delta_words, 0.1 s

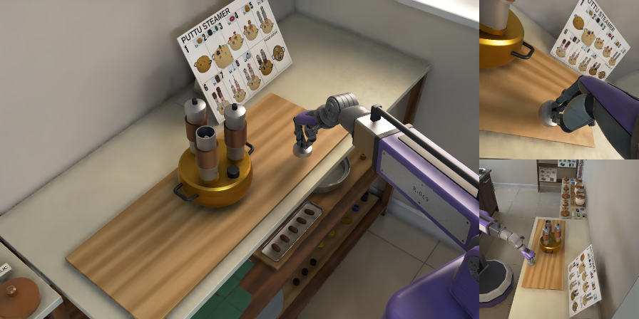R 173 1068 1125, 0 100 0, -56 0 83, 5, tips 15 38 122, 23 58 122, 6 58 123, -8 28 69, -16 30 59. Base. Camera 1148, -1 71 70, 100 1 0

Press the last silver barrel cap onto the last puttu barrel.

R left 5 up 52 near 6 close 5t501510496i500496499m500495498r500500496l501500499 B500500500
